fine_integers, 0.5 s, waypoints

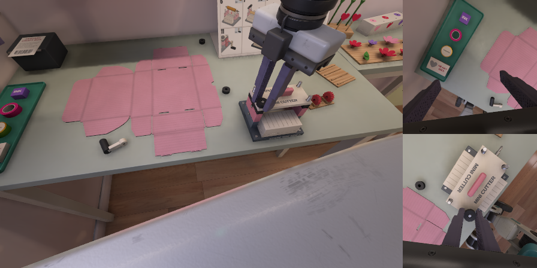R 347 -247 107, 0 0 -100, -96 -28 0, 24. L 550 300 218, 0 0 -100, 50 -87 0, 128. Base. Head -19 57. Camera 136 -23 390, 51 -18 -84, -33 -94 0
34689,-24664,10744,-25095,18884,-25,2377,54984,29965,21788,30346,8102,-13,12800,0,0,0,-3403,9946

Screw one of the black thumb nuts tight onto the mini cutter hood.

34586,-24632,10735,-20555,23714,11,0,54959,29964,21815,30346,8101,-8,12800,-4,-2,-2,-3394,9940
